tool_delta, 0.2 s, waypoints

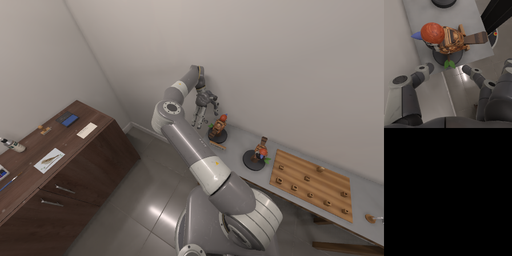R 121 729 602, 35 87 -35, -75 3 -67, 67, tips 0 -46 176, 30 124 157, 0 44 178, -30 124 157. Base. Camera 1720, 0 82 58, 100 0 0

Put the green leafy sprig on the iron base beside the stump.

R500500474500500500503t500498500m500501500r500500500
